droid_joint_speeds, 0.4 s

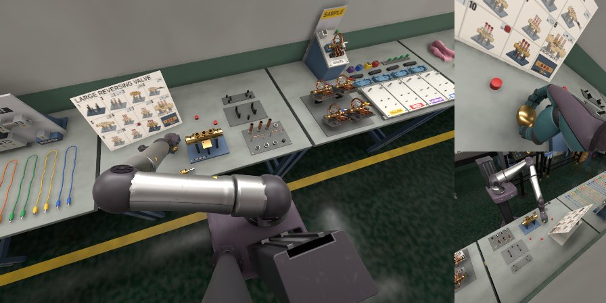R joints -73 74 -43 94 54 7 20, 518 290 9, 2 0 -100, 98 -18 2, 41, tips 14 17 124, 24 72 125, 7 73 125, -10 40 61, -21 40 55. Torso joints 813. Base. Camera 2 137 822, 44 -14 -89, -30 -95 0

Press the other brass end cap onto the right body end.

[-0.01, -0.05, -0.03, 0.03, -0.02, 0.03, -0.01, 0.73, 0.000, 0.000, 0.000, 0.000, 0.000, 0.000, 0.000, 0.000, 0.000, 0.000, 0.002, -0.006, 0.000, 0.003, -0.005, 0.000, 0.000, 0.000, 0.000]
